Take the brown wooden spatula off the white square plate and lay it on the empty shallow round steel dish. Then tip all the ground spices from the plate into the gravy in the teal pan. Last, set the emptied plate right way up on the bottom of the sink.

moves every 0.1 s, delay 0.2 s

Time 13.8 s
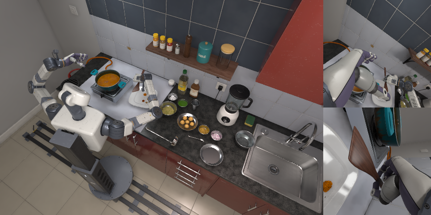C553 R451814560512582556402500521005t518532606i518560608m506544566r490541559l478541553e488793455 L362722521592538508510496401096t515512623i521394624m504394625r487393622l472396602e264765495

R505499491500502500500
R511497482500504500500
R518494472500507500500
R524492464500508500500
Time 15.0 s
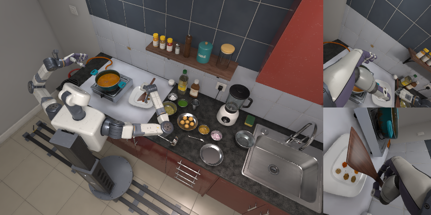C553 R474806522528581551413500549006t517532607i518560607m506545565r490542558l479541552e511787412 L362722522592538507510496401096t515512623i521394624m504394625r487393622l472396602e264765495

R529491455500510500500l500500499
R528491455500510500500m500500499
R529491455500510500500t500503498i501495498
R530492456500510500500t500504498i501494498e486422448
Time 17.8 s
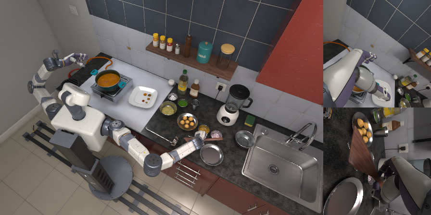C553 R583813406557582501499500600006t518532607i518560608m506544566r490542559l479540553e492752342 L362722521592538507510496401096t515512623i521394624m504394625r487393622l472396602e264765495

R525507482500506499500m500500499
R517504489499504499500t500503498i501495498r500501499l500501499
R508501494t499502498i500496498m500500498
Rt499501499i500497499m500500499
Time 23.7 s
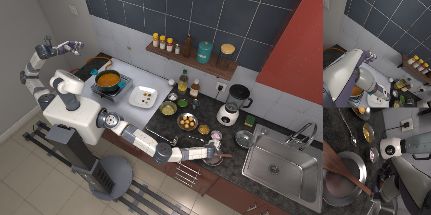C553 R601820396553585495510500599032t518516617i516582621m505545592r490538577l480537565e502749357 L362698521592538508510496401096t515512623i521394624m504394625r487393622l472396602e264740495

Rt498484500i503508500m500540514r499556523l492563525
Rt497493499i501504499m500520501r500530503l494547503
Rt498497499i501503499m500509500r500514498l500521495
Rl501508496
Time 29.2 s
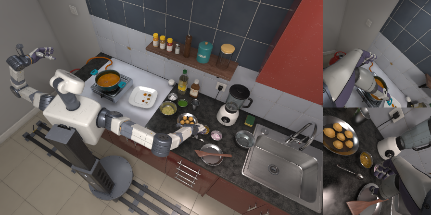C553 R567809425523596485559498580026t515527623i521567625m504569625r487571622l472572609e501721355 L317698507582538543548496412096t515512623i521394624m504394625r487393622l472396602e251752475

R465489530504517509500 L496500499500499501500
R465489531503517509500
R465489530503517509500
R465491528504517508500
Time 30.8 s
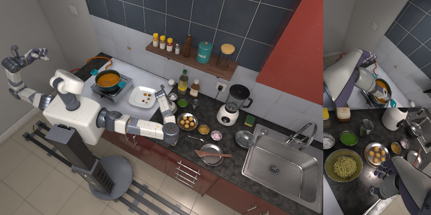C553 R509800473471595513596529499031t515524625i521570625m504570625r487571622l472572609e515738387 L312698506580538546551496414096t515512623i521394624m504394625r487393622l472396602e250752473

R470509523504517508500e502508527
R471508523504517508500 L500500500
R470508523504517508500
R469509523503517509500
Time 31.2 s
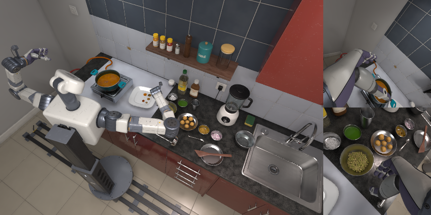C553 R496803484465590526589541478031t515524625i521570625m504570625r487571622l472572609e516742400 L312698506580538546551496414096t515512623i521394624m504394625r487393622l472396602e250752473

R470509523503516509500
R470509523504516508500
R469509523504517508500
R469509523504517508500
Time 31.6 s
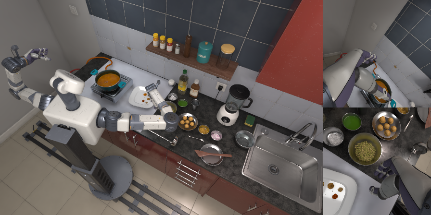C553 R484807494462584539575552460031t515524625i521570625m504570625r487571622l472572609e514748412 L312698506580538546551496414096t515512623i521394624m504394625r487393622l472396602e250752473

R470508522504515508500
R475505519503511506500e488530518
R484503512502508504500e483550507
R491504507501506503500e481552501
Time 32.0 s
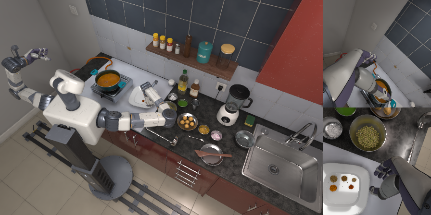C553 R471810505464577552558563448031t515524625i521570625m504570625r487571622l472572609e511756422 L312698506580538546551496414096t515512623i521394624m504394625r487393622l472396602e250752473

R492504506502506503500e480544502
R491503507502506502500e479537504
R488503509502506503500e474539507
R480505515502510505500e456554513
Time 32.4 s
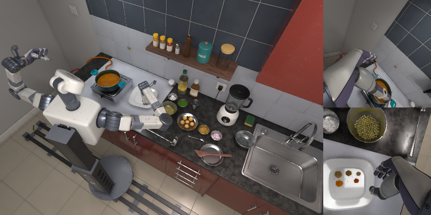C553 R467811508465574557550566445031t515524625i521570625m504570625r487571622l472572609e502776423 L312698506580538546551496414096t515512623i521394624m504394625r487393622l472396602e250752473

R474508520503514506500e437562518
R471509521503516507500e431555518
R474507519503514506500e438539516
R480505514503511505500e453525512
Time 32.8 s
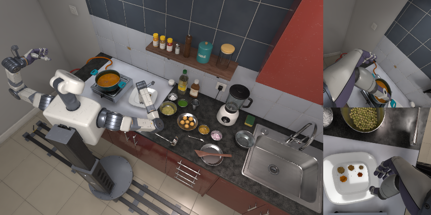C553 R458813515469570565536572440031t515524625i521570625m504570625r487571622l472572609e480798430 L312698506580538546551496414096t515512623i521394624m504394625r487393622l472396602e250752473

R486504509502508503500e467515507
R493502505e483507504
hold
hold
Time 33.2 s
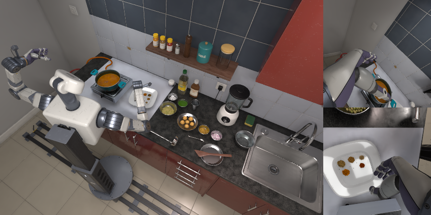C553 R451816521475566571522575438031t515524625i521570625m504570625r487571622l472572609e465806434 L312698506580538546551496414096t515512623i521394624m504394625r487393622l472396602e250752473

hold
B500503497
B502510488
B505520474
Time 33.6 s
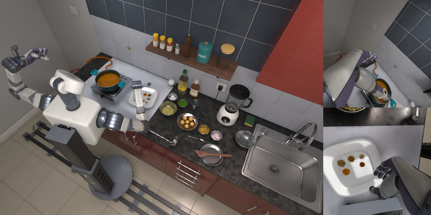C553 R451816521475566571522575438031t515524625i521570625m504570625r487571622l472572609e464806434 L312698506580538546551496414096t515512623i521394624m504394625r487393622l472396602e250752473

B507531460
B508542448
B507550438
R498499501500500500500 B506557431
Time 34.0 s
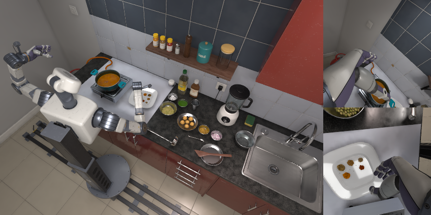C553 R453816518483566574515576436031t515524625i521570625m504570625r487571622l472572609e457806430 L314697518585539537541496409096t515512623i521394624m504394625r487393622l472396602e247752492

B504561426
B501564424
B497562425
B494558429
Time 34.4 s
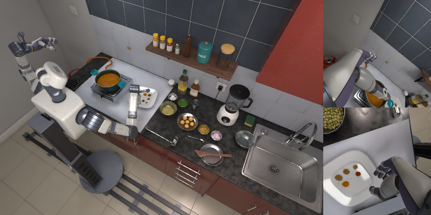C553 R452815508499565576501576435031t515524625i521570625m504570625r487571622l472572609e437806421 L316698539591538517521496402096t515512623i521394624m504394625r487393622l472396602e246752527

B491553434
B490546442
B490537452
B492527464
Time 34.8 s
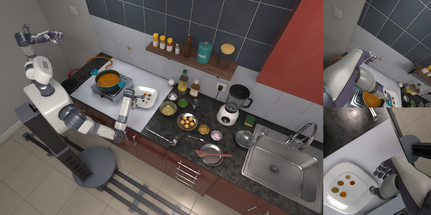C553 R447815496514565574488576436031t515524625i521570625m504570625r487571622l472572609e415806413 L319698552592538499501496400096t515512623i521394624m504394625r487393622l472396602e249752555

B495516479
hold
hold
hold
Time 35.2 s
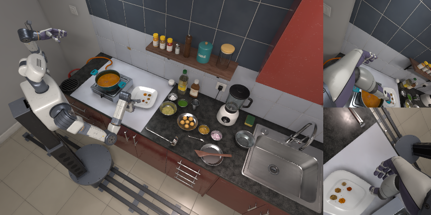C553 R444815491520566573483575437031t515524625i521570625m504570625r487571622l472572609e406806410 L320698557592538492493496400096t515512623i521394624m504394625r487393622l472396602e251752564

hold
hold
hold
hold
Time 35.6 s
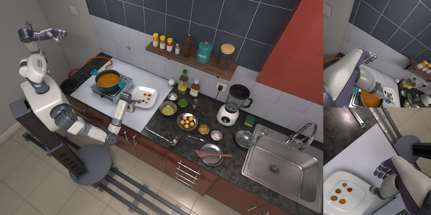C553 R444815490519566573483576437031t515524625i521570625m504570625r487571622l472572609e407806411 L321698556592538493494496400096t515512623i521394624m504394625r487393622l472396602e251752564

R500500500500499500500
R500499501500497499500
R499499503500495498500
R498498504500493498500
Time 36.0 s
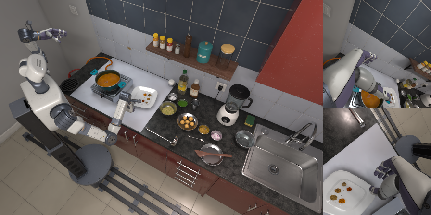C553 R444815491518565573485576436031t515524625i521570625m504570625r487571622l472572609e407806411 L321698556592538493494496400096t515512623i521394624m504394625r487393622l472396602e251752564

R498498505500490498500
R497497506500488497500
R497497507500486496500e502498501
R496496507500485496500e502498502
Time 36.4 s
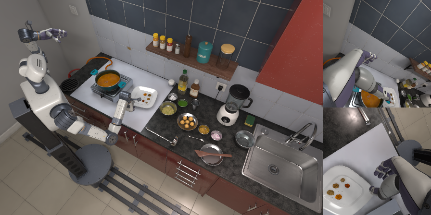C553 R443814493511565575496576435031t515524625i521570625m504570625r487571622l472572609e408804410 L321698556592538493494496400096t515512623i521394624m504394625r487393622l472396602e251752564

R495496508500483495500e504497501
R494496509500480494500e506496500
R493496509500478494500e507496500
R493495508500477494500e507495500
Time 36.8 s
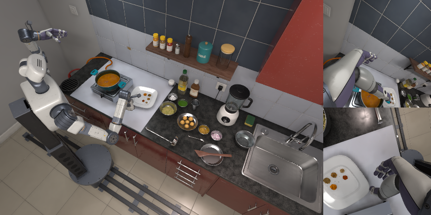C553 R440813496496565576518575437031t515524625i521570625m504570625r487571622l472572609e410803411 L321698556592538493494496400096t515512623i521394624m504394625r487393622l472396602e251752564

R493495508500475493500e507494500
R492496508499473492500e508493500
R490497508499472491500e509493500
R490496507499471491500e509493500
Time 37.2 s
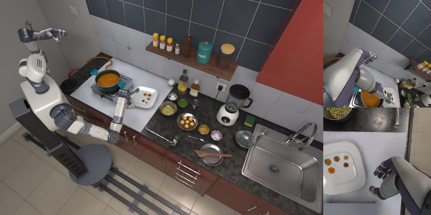C553 R436811500476567570547571448031t515524625i521570625m504570625r487571622l472572609e413801411 L321698556592538493494496400096t515512623i521394624m504394625r487393622l472396602e251752564

R490497506498469491500e509493500
R490498505498467490500e509492500
R490499504498467490500e509491499
R490499502498466490500e509491499
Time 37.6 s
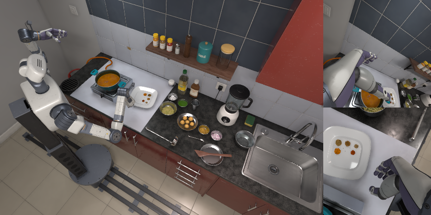C553 R431810502458574553574562474031t515524625i521570625m504570625r487571622l472572609e417798411 L321698556592538493494496400096t515512623i521394624m504394625r487393622l472396602e251752564

R490499501497465489500e510491499
R491500500497463488500e510490499
R492500499497462488500e510490499
R494502497496462488500e510490498
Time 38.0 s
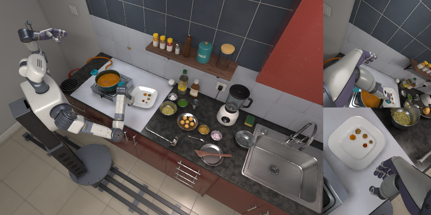C553 R427810501450583525587548514031t515524625i521570625m504570625r487571622l472572609e421794410 L321698556592538493494496400096t515512623i521394624m504394625r487393622l472396602e251752564

R495502496496462488500e510489498
R497502495496461488500e510488498
R498503494496460488500e509489497
R499504493495460488500
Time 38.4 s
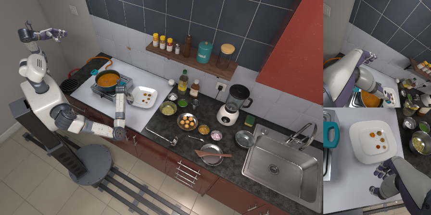C553 R425811499460592494573536558031t515524625i521570625m504570625r487571622l472572609e425789410 L321698556592538493494496400096t515512623i521394624m504394625r487393622l472396602e251752564

R501504492495460487500
R504503493495460487500
R505503493495460488500
R507504493495460488500
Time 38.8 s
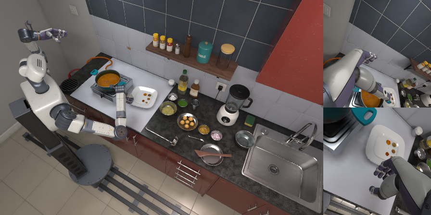C553 R426813495489595471536531588031t515524625i521570625m504570625r487571622l472572609e429784409 L321698556592538493494496400096t515512623i521394624m504394625r487393622l472396602e251752564

R507504494495460488500
R508503495495460489500
R510503495494460489500
R511503495495461489500
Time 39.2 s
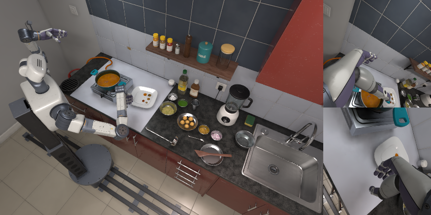C553 R431814492524591467488537592031t515524625i521570625m504570625r487571622l472572609e433778407 L321698556592538493494496400096t515512623i521394624m504394625r487393622l472396602e251752564

R511503496495462489500
R510502497495463490500
R510502499495463490500
R510502499495464490500
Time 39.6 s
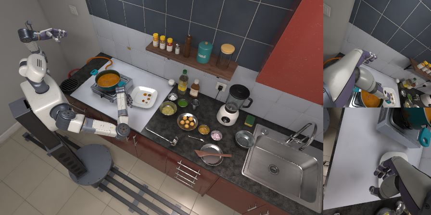C553 R436815491553583482448549570031t515524625i521570625m504570625r487571622l472572609e436774405 L321698556592538493494496400096t515512623i521394624m504394625r487393622l472396602e251752564

R509503499495465491500e507486495
R509502500495465492500
R509502500495467492500
R508502500496468492500
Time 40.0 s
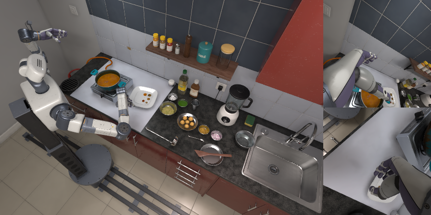C553 R441816492567574508428561533031t515524625i521570625m504570625r487571622l472572609e438768403 L321698556592538493494496400096t515512623i521394624m504394625r487393622l472396602e251752564

R507502500496469493500e505488494
R506503500496470494500e505487495
R505502500496471494500e504489495
R505502500497473494500e503491495
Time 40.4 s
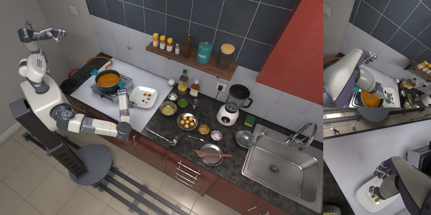C553 R444816493565569534428570495031t515524625i521570625m504570625r487571622l472572609e440764401 L321698556592538493494496400096t515512623i521394624m504394625r487393622l472396602e251752564

R504502500497474494500e503492495
R503503499497476495500e502493497
R503502499497477496500
R503502499498479496500
